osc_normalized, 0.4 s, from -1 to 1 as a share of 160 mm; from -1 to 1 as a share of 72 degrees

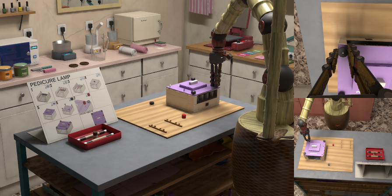R 545 -359 139, 1 -1 -100, 6 100 -1, 25. Base. Camera -692 1731 844, 61 -73 -31, -77 -64 0

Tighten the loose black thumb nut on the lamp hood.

[0.002, -0.002, 0.000, 0.008, -0.007, -0.688, 0.72, 0.000, 0.000, 0.000]
